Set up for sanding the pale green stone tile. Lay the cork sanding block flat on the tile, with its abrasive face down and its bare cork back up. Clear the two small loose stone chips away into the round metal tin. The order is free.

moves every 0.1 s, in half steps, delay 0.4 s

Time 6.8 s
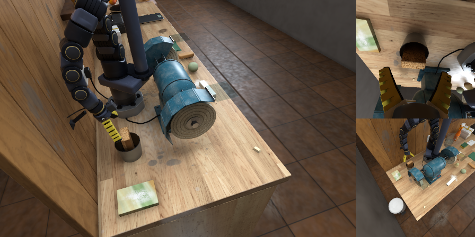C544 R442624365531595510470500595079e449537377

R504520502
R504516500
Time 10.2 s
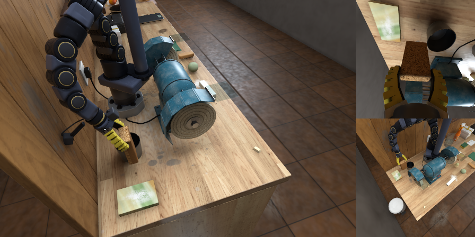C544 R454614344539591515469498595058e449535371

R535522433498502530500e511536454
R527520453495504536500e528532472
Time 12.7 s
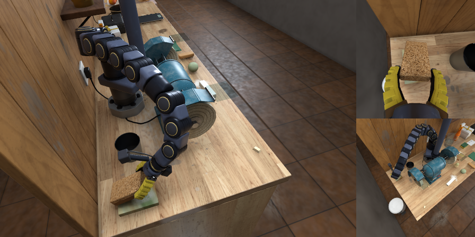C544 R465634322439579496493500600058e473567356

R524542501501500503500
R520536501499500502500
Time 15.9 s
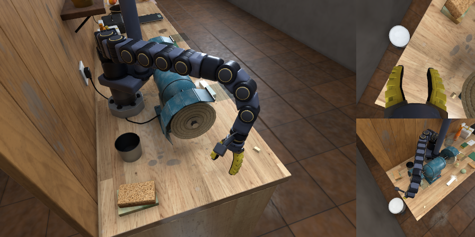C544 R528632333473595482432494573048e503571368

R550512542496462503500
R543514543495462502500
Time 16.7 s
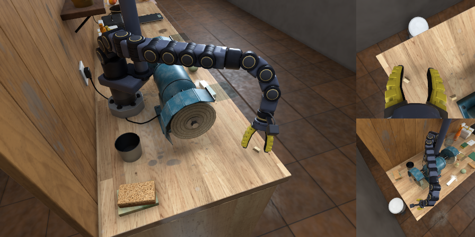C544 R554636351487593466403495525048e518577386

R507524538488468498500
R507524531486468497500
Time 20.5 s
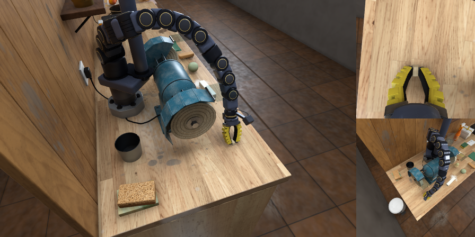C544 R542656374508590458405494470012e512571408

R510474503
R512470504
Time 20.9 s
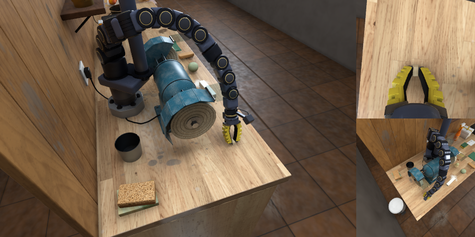C544 R542655374508590458405494470011e512571408

hold
hold
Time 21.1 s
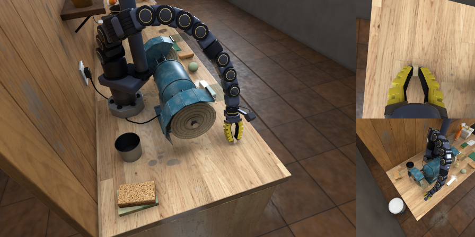C544 R543652374508590458405494470011e513569409

hold
R507480499502504501500
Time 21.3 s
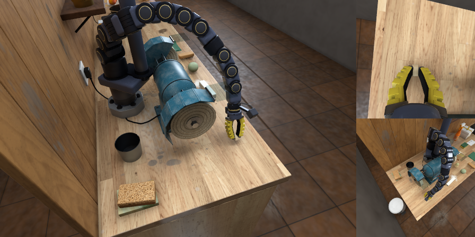C544 R544649375508590458405494469011e513566410

R516458499503506499500
R522442496503508499500
R524434488504512500500
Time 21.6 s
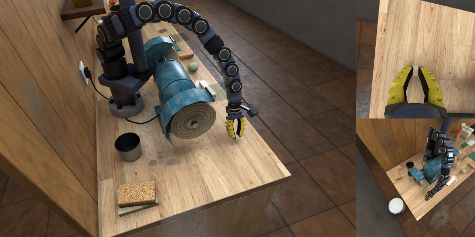C544 R544648375508590458405494469011e513565410

R529426475507514499500
R532420460509518500500
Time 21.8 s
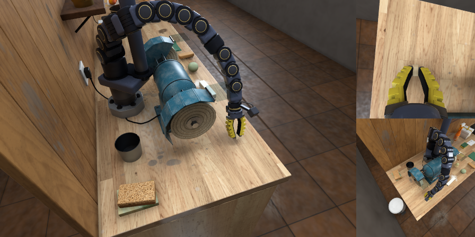C544 R545647375507591458405494471011e513564410

R527422444511522501500
R521428434509522500500
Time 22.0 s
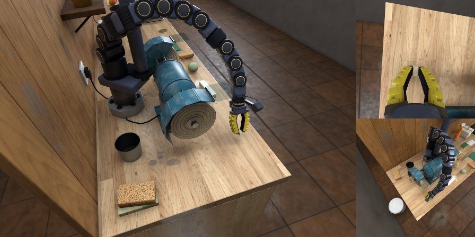C544 R547640374507591459404495473011e513560410

R507436427509524500500e500494432
R493442424509524500500
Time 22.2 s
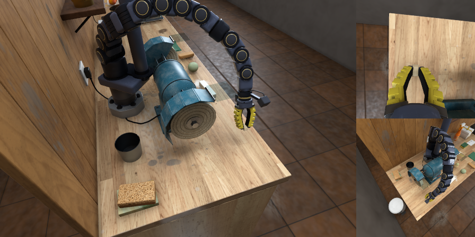C544 R549635373505592460403496477011e514555407

R472452424512524499500
R453454426511524497500
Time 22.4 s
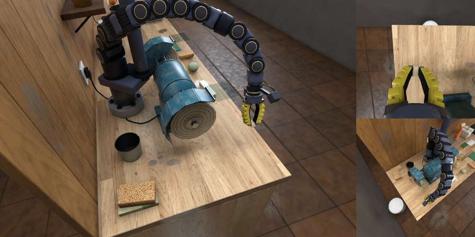C544 R554623366502593465401496486011e514553400

R437460435509522496500
R426468448509518496500
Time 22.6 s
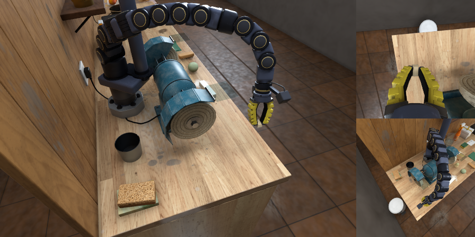C544 R555616358499595468400497495011e514552392

R416472458510516494500
R410478469510516494500
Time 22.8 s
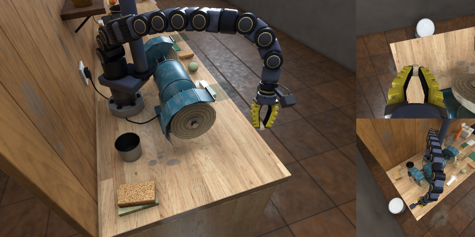C544 R552610350496596472400497504011e512552385

R406482478508516493500
R399488485509514496500
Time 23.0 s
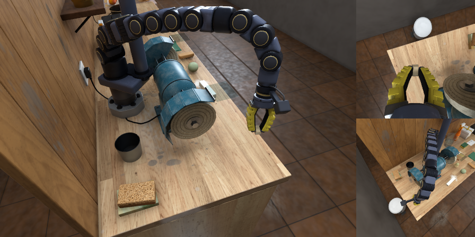C544 R545606342496597476401498512011e507548380

R397492493509514496500
R397494502509514496500
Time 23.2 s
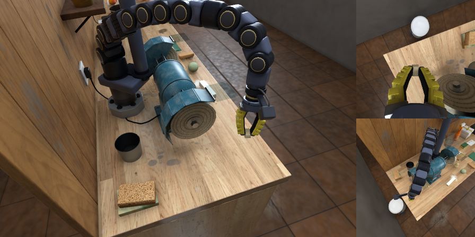C544 R536603338496598480402500518011e501542376

R399498512507514495500
R398502521508514497500
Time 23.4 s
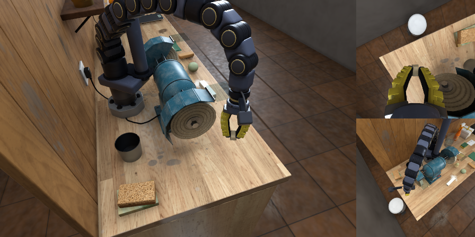C544 R529601335497598483403501523011e494535375

R400504527507512499500
R404510533507512499500
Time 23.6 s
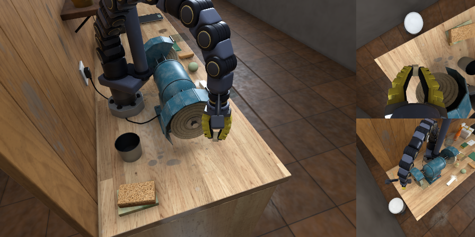C544 R517600334498599486404502528011e487530374

R411512537506512501500e434480510
R415514541506512501500e439486513
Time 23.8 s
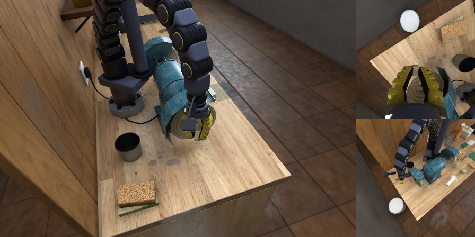C544 R503600335500599490406504534011e479526374

R419518543506512501500e446490517
R418526549505514503500e450496514
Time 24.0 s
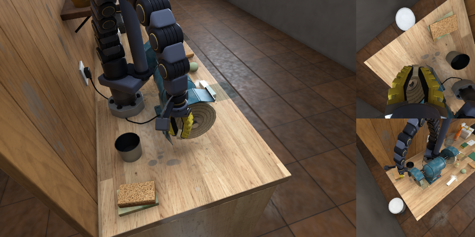C544 R492601338500600493408503539011e471523375

R421534551505514503500e452502513
R425542553505512503500
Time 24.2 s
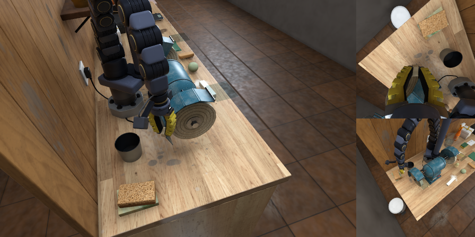C544 R482602342500600495410502543011e464520376

R429552549505512503500
R436562548505512503500
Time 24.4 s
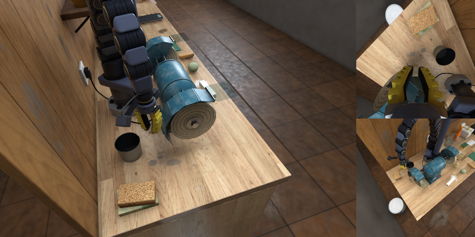C544 R473604346500600497412501547011e458519378

R449572541505512503500
R461578531504510502500
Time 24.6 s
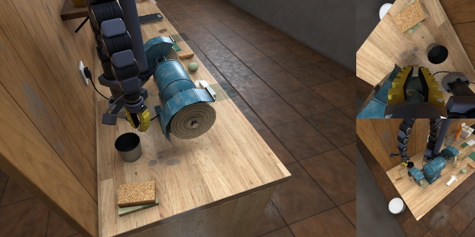C544 R464608352499600499415500552011e452519380

R475572521504506502500
R488560510502504501500
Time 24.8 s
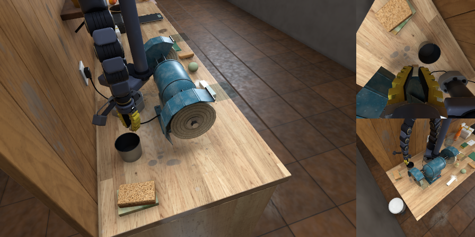C544 R456613357498600501417498556011e448521380

R495534504
hold
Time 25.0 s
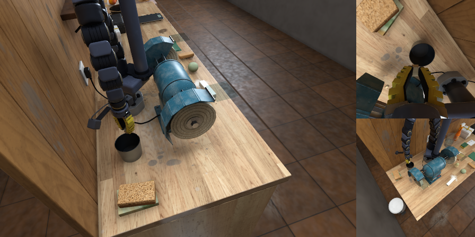C544 R450621362497600503420496559011e446526377

hold
hold
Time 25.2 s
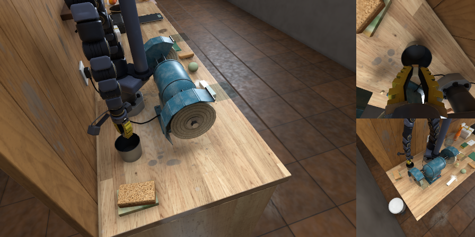C544 R447630364497600504421495561011e446533373

R500516500499500502500
R498536499
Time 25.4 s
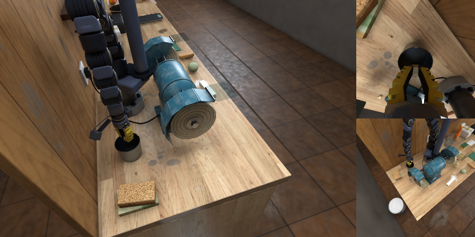C544 R447634365497600505422494562011e446536371

R497548501
R499552502498500499500
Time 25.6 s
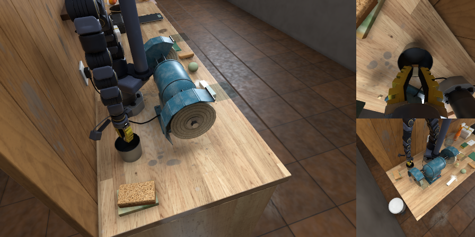C544 R447634365497600505422495562011e446536371

R498548504
R499540502
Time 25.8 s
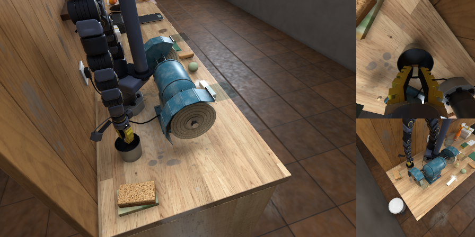C544 R447637365496600504422494562011e447538370

R499532502
R499524502
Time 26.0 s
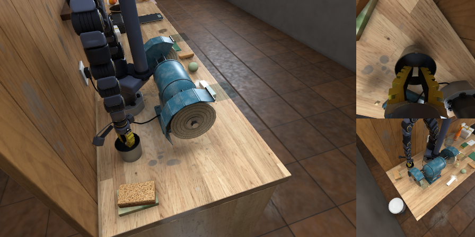C544 R446641365496600504422494562011e448542367

R500518500
R500514500
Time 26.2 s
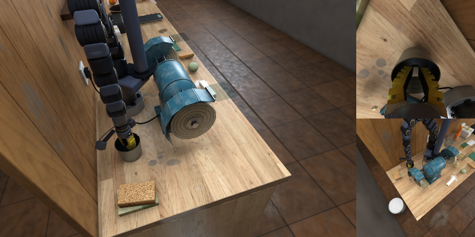C544 R446647365496600504422495562011e449548365

hold
R500502500500500500514
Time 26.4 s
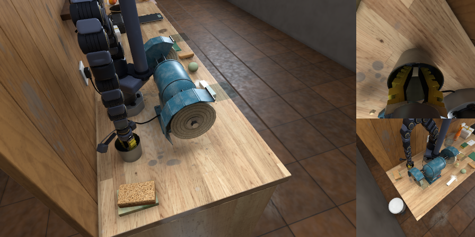C544 R446651365496600504422495562011e449551363

hold
hold
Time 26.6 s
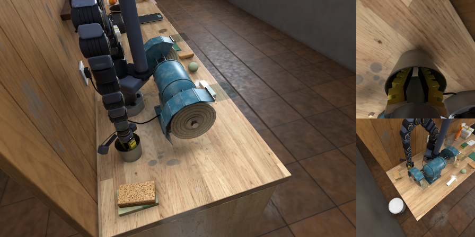C544 R446652365496600504422495562011e450553362

hold
hold
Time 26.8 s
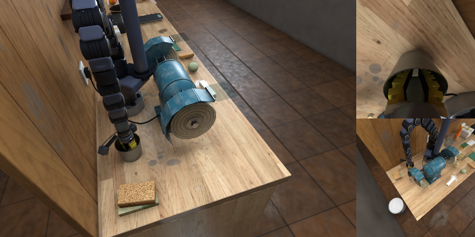C544 R446653365496600504422495562011e450554362

hold
R500474500
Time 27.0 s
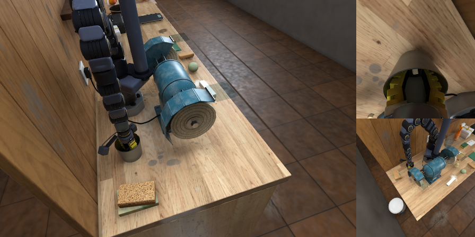C544 R446653365496600504422495562025e450555362

R501446498
R502424496
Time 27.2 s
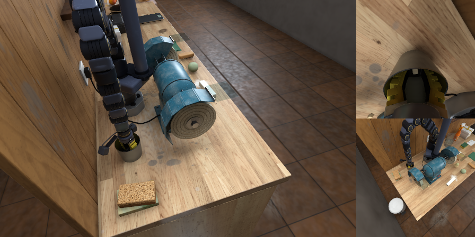C544 R446653365496600504422495562024e450555362

R503410495
R506402497502504501500
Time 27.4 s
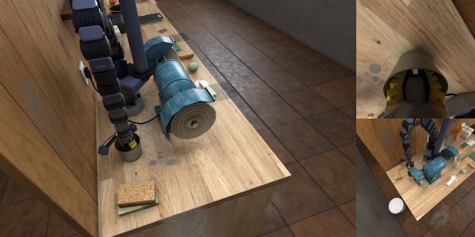C544 R446652365496600504422495562024e450555362

R509398500504506502522
R514398503507510504500
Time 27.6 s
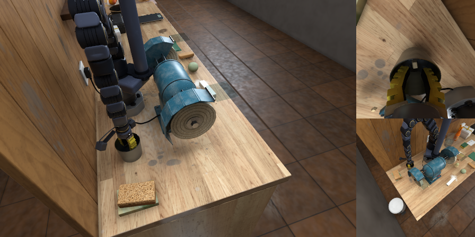C544 R446647365496600503422495562024e449549364

R522400505512514504500e500428552
R533404511516518504500e507438542
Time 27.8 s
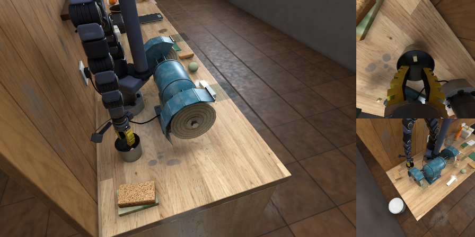C544 R447635365496600504422495562024e448539369

R543408518520520506500e520450535
R551420523523522508500e533462524
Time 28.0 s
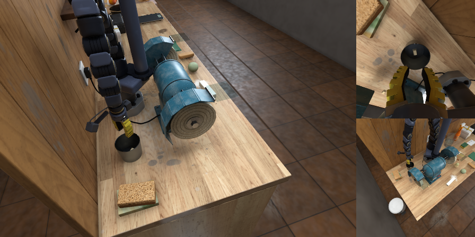C544 R448623365496600505424494565039e447529376

R558432528527526509500e538474513
R563444531527526512500e542486502
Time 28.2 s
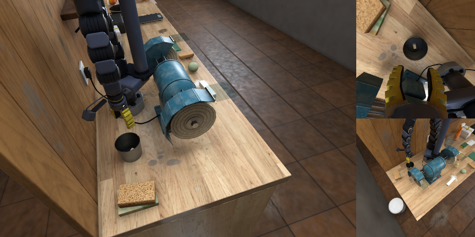C544 R451612366495599510428490568048e447521382

R566454530527524512500e545494496
R566464533527524514500
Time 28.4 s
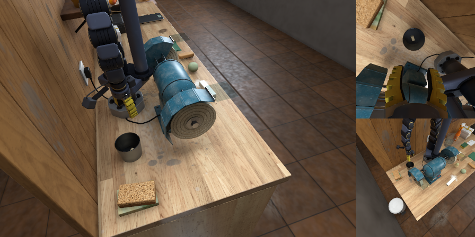C544 R455602368494598518434483573048e449515386

R569472536526524516500
R573480541525524517500
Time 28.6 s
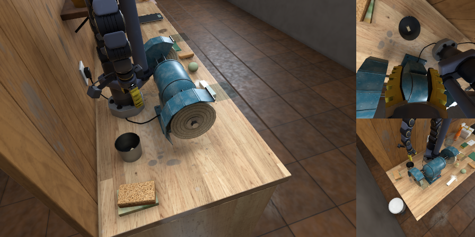C544 R460597371493596526440475576048e453512388

R578486541523524517500
R583492544521522520500
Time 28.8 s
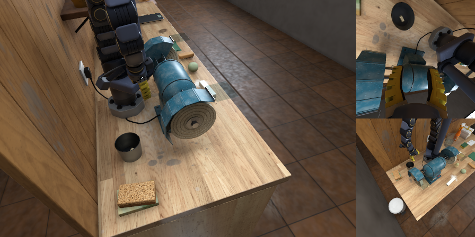C544 R469590375491592538450463578048e457512388

R589496547517520523500
R591502550512518524500
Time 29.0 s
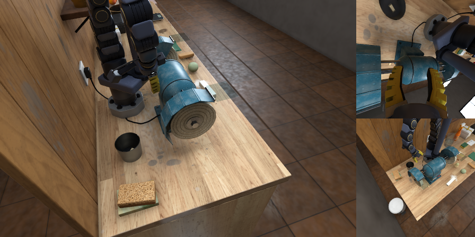C544 R477588379489587548460452578048e463512388

R592510548506516523500
R590516547500514522500
